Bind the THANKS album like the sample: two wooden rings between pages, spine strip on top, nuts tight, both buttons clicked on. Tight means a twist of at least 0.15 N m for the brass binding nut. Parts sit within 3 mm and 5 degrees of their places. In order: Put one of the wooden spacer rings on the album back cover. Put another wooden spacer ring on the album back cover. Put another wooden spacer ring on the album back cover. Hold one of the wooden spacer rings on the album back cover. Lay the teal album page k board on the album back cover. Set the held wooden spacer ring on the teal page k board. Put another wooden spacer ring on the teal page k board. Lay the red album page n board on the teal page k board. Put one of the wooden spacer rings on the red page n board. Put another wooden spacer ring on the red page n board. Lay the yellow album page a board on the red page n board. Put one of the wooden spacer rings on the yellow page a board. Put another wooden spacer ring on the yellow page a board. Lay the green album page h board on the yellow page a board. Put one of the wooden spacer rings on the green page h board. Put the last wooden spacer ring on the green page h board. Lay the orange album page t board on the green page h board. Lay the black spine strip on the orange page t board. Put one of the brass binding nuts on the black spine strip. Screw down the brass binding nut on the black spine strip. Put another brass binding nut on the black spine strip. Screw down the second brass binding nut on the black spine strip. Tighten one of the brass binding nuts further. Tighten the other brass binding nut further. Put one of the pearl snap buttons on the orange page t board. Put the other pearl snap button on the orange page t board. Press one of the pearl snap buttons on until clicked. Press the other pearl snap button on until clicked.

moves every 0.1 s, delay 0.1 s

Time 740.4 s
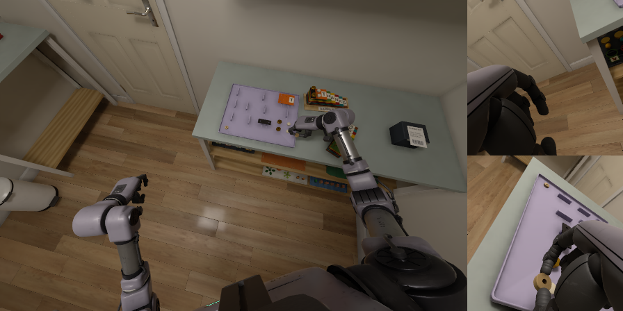C568 R590676350500600500408500540007t515530608i522560610m505545565r488542558l472539552e617624262 L413658277500600500515500401015t515475609i523433609m505457574r489460566l473462559e435647184 E483569

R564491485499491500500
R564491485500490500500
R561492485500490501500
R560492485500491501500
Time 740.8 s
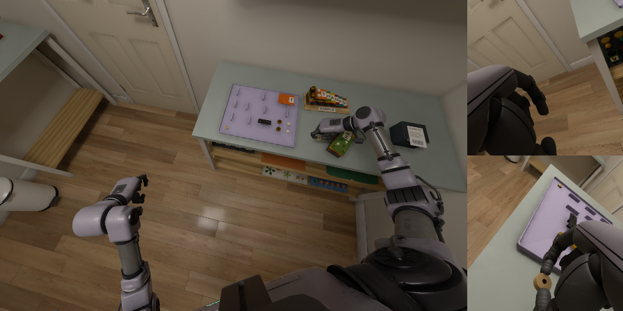C570 R614673338500600500404500527007t515530608i522560610m505545565r488542558l472539552e627611256 L410658273500600500514500401015t515475609i523433609m505457574r489460566l473462559e432648180 E483569

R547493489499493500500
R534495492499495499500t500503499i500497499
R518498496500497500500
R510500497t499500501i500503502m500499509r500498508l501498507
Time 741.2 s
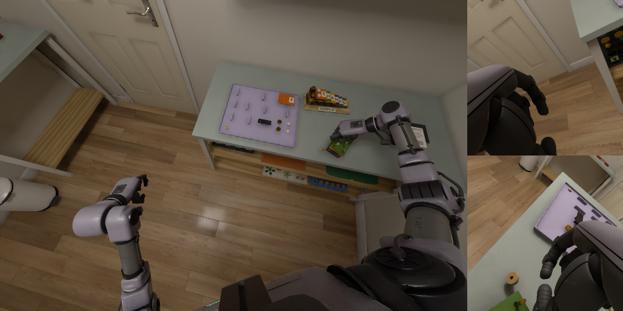C570 R629671335499600500402499520000t516535607i522555608m505545565r488542558l472539552e629606258 L410658273500600500514500401015t515475609i523433609m505457574r489460566l473462559e432648180 E483569

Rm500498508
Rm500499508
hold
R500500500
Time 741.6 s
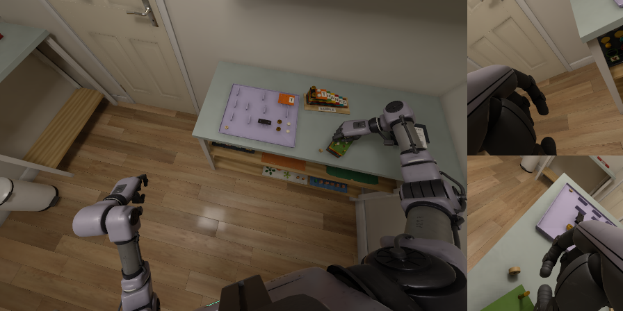C568 R632670340499600500402499519001t515535608i522558610m505543574r489540566l473537559e632605264 L413658277500600500515500401015t515475609i523433609m505457574r489460566l473462559e436647184 E483569

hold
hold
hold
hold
